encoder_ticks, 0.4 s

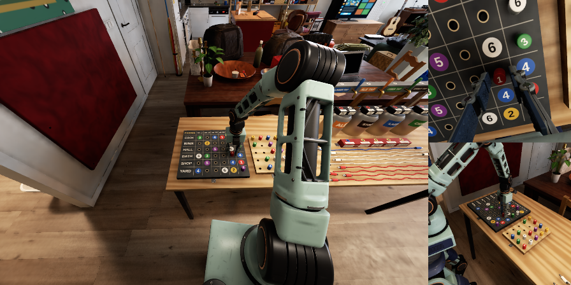R joints 3 45 19 105 -25 34 23, 503 98 853, 0 0 -100, 15 -99 0, 36. Torso joints 403. Base. Camera -4 144 1535, 64 8 -77, 12 -99 0
2080,2566,2261,3243,1766,2431,2309,36,403,0,0,2048

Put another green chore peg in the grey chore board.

2117,2524,2285,3232,1790,2486,2268,36,403,0,0,2048
